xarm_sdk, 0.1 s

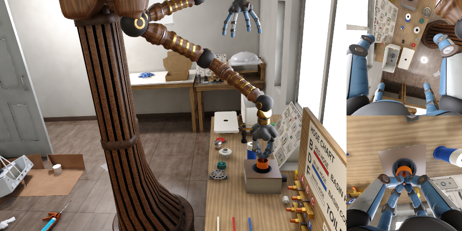R 658 -376 184, 0 0 -100, 91 42 0, 7, tips 0 -14 178, 13 0 179, 0 13 179, -13 0 179. L 674 57 755, 2 -2 -100, -65 -76 0, 195, tips 0 110 179, 110 0 179, 0 -110 179, -110 0 179. Base. Camera 201 -1575 952, 2 92 -38, 99 -6 -10
right.set_servo_cartesian([658.5, -375.6, 183.7, 180.0, 0.2, 115.1])
right.set_gripper_position(30)
right.move_thumb(0.0, -13.8, 178.4)
right.move_index(13.1, -0.2, 178.7)
right.move_middle(-0.1, 12.6, 178.6)
right.move_ring(-13.1, -0.4, 178.9)
left.set_servo_cartesian([674.5, 57.0, 754.8, 179.9, -1.8, -40.5])
left.set_gripper_position(850)
left.move_thumb(0.0, 109.8, 178.8)
left.move_index(109.9, 0.0, 178.8)
left.move_middle(0.0, -109.9, 178.8)
left.move_ring(-109.9, -0.1, 178.8)
base.move(0.0, 0.0, 0.0)

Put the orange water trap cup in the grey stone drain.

right.set_servo_cartesian([655.9, -374.0, 169.9, 179.9, 0.2, 115.2])
right.set_gripper_position(0)
right.move_thumb(0.0, -7.4, 174.9)
right.move_index(1.0, -0.1, 171.6)
right.move_middle(0.0, 0.6, 172.4)
right.move_ring(-0.8, -0.2, 171.7)
left.set_servo_cartesian([674.4, 56.8, 754.8, 179.9, -1.7, -40.5])
base.move(0.2, 0.0, 0.0)
